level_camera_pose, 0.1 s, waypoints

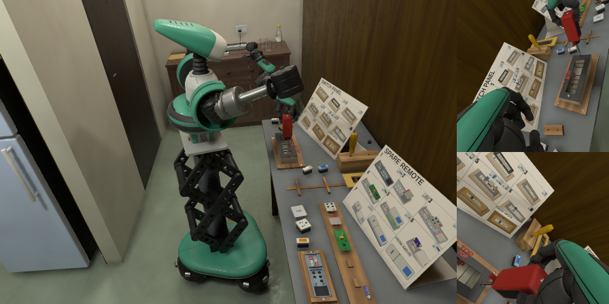R 202 739 1311, 0 97 -24, 100 0 -1, 36, tips 18 18 124, 22 69 125, 6 69 125, -10 43 55, -22 42 51. L 144 704 1669, -1 100 0, -77 -1 64, 7, tips 17 -31 106, 18 -63 108, 7 -43 74, -10 -40 66, -21 -39 60. Base. Camera 993, -6 56 83, 99 10 0
R550685578500597476600500499036t500500500i500500500m500500500r500500500l500500500 L536676667499600500423499564007t500500500i500500500m500500500r500500500l500500500 B500500500

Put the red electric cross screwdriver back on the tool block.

R550685578500597475600500500020t501536489i499481494m500485494r500499500 Lr500500499
